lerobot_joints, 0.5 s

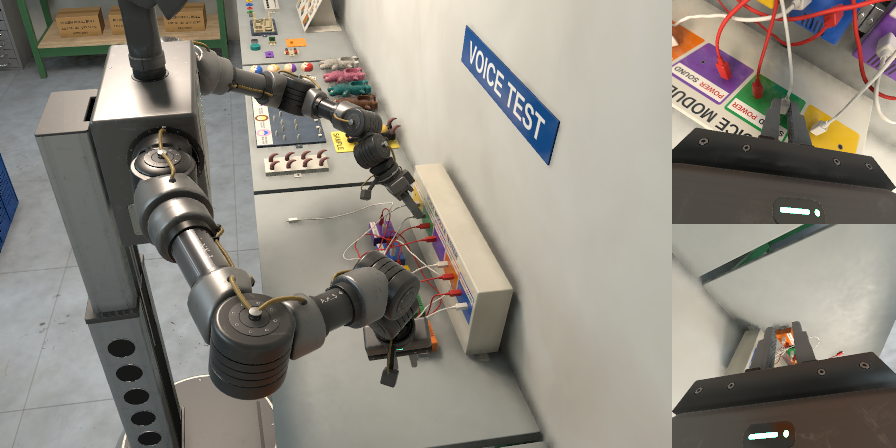R joints 85 78 -95 114 -61 -3 44, 453 -441 212, 26 24 -94, -96 19 -21, 24. L joints 59 27 -73 87 -44 -36 126, 655 100 135, 54 -34 -77, 3 92 -38, 12. Torso joints 844. Base. Camera 181 -1137 1086, 16 78 -60, 98 -20 0
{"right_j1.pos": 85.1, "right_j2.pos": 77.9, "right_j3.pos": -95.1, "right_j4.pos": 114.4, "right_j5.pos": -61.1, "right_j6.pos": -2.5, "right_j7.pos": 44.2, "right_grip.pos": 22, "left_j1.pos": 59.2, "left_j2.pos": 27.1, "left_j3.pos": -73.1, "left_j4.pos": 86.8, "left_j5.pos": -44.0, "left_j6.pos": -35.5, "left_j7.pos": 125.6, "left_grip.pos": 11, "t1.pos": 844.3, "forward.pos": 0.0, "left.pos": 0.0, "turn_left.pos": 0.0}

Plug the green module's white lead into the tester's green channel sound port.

{"right_j1.pos": 85.1, "right_j2.pos": 77.9, "right_j3.pos": -95.1, "right_j4.pos": 114.4, "right_j5.pos": -61.1, "right_j6.pos": -2.6, "right_j7.pos": 44.2, "right_grip.pos": 22, "left_j1.pos": 59.1, "left_j2.pos": 27.2, "left_j3.pos": -73.2, "left_j4.pos": 87.2, "left_j5.pos": -44.1, "left_j6.pos": -35.6, "left_j7.pos": 125.7, "left_grip.pos": 22, "t1.pos": 844.3, "forward.pos": -0.1, "left.pos": 0.0, "turn_left.pos": 0.0}
